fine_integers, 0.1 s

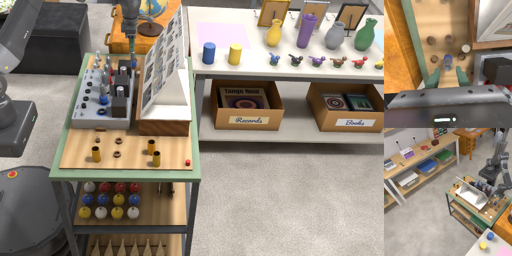R 551 423 124, 0 0 -100, 1 -100 0, 40. Base. Camera 713 -1134 1068, 7 73 -68, 100 -3 7
55055,42286,12406,31393,226,42,3977,0,0,0

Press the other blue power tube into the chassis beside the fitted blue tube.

55078,42331,10446,31393,227,42,3977,3,-3,-1
